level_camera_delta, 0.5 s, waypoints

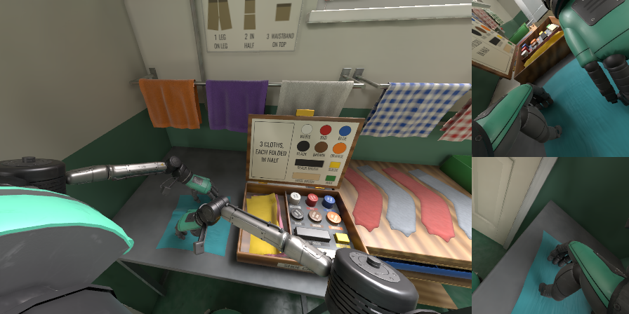R -172 578 270, -3 100 1, -98 -3 20, 50, tips 15 15 124, 21 79 126, 4 79 125, -13 80 122, -28 82 109. L -146 577 424, 4 100 0, -99 4 11, 49, tips 15 -15 125, 21 -79 125, 4 -80 125, -12 -80 121, -28 -82 109. Base. Head 26 35. Camera 593, -1 62 79, 100 2 0

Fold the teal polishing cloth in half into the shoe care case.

R501505501499500498502t501498500i500500500m500500500r500500500l500500500 L499505500500501502505t500505500i500500500m500500500r500500500l500500500 B500500500
